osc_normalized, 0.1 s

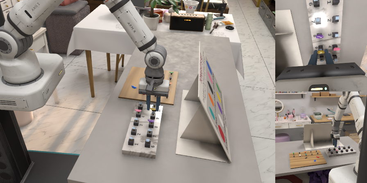R 607 -65 81, 1 0 -100, -100 8 -1, 24. Base. Camera 606 -848 699, -6 82 -57, 100 9 1

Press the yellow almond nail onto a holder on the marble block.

[-0.003, 0.005, -0.019, 0.000, 0.000, 0.000, 0.73, 0.000, 0.000, 0.000]
